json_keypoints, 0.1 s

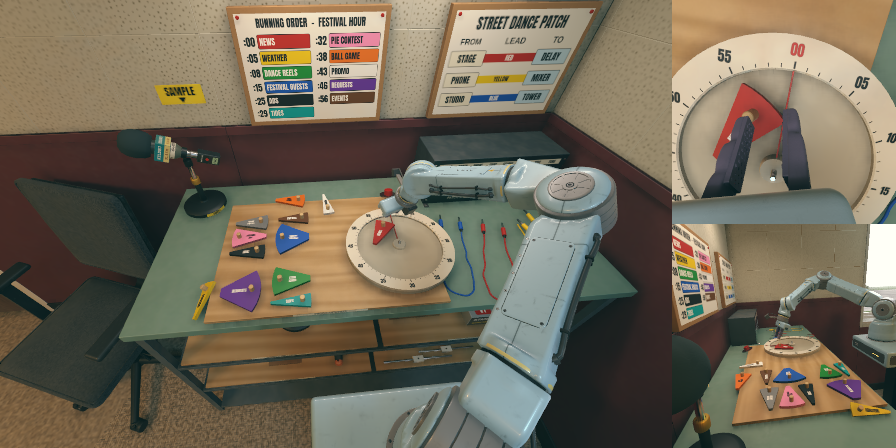R 672 -77 96, 40 10 -91, 36 -93 6, 28. Camera 21 177 702, 71 -7 -71, -9 -100 0
{"arm": {"points": [623.3, -88.8, 205.0, 663.1, -54.5, 94.5, 680.2, -99.2, 97.2]}}

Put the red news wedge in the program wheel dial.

{"arm": {"points": [614.7, -52.0, 201.4, 661.0, -33.0, 89.7, 667.0, -80.4, 94.4]}}
